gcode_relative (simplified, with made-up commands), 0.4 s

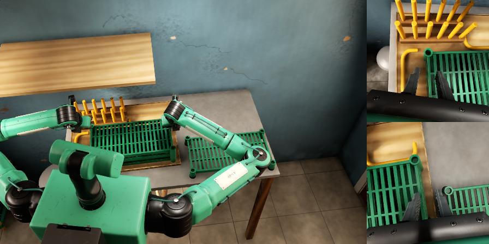R 597 -179 145, 40 7 -91, 25 -97 3, 32. L 529 217 177, 49 1 -87, 4 -100 1, 32. Base. Camera -440 -330 1363, 66 7 -75, 10 -99 0

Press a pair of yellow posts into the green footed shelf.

T1 G91 G1 X50.1 Y83.8 Z-4.0 A-0.5 B-4.7 C2.4 S31.6
T2 G91 G1 X67.2 Y1.9 Z-7.7 A0.2 B-8.0 C-2.6 S32.4
